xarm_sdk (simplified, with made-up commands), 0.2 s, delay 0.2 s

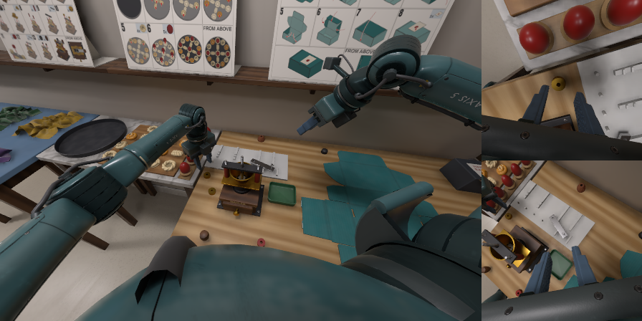R 401 -329 273, 48 15 -87, 29 -96 0, 32. L 561 -38 73, 1 -1 -100, 46 -89 1, 40. Base. Head -20 46. Camera 105 -27 530, 66 -24 -72, -34 -94 0
right.set_servo_cartesian([400.6, -328.9, 273.3, -179.7, -30.0, 17.0])
right.set_gripper_position(244)
left.set_servo_cartesian([560.6, -38.0, 73.3, 179.4, -0.3, 27.6])
left.set_gripper_position(307)
base.move(0.0, 0.0, 0.0)
head.move(-19.7, 45.7)

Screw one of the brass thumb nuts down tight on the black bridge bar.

right.set_servo_cartesian([400.4, -328.8, 273.2, -179.8, -29.9, 17.0])
left.set_servo_cartesian([554.7, -37.1, 44.8, 179.4, -0.3, 27.6])
base.move(0.0, -0.2, 0.0)
head.move(-19.6, 45.7)
